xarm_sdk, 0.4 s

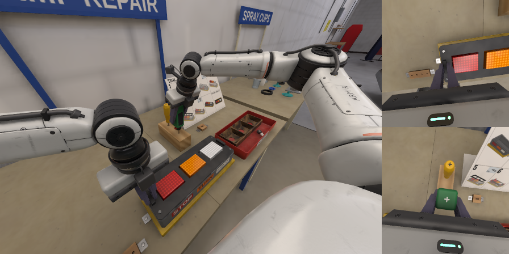R 578 -273 151, 38 5 -92, 13 -99 0, 42. L 343 -49 102, 3 0 -100, 15 -99 0, 11. Base. Camera 141 -49 475, 65 -45 -61, -57 -82 0
right.set_servo_cartesian([578.3, -273.5, 151.5, 180.0, -22.8, 7.3])
right.set_gripper_position(278)
left.set_servo_cartesian([343.5, -48.6, 101.6, 179.8, -1.7, 8.8])
left.set_gripper_position(74)
base.move(0.0, 0.0, 0.0)

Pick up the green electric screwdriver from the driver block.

right.set_gripper_position(218)
left.set_servo_cartesian([342.5, -48.7, 100.2, 179.5, -1.7, 8.8])
left.set_gripper_position(0)
base.move(0.2, -0.1, 0.0)
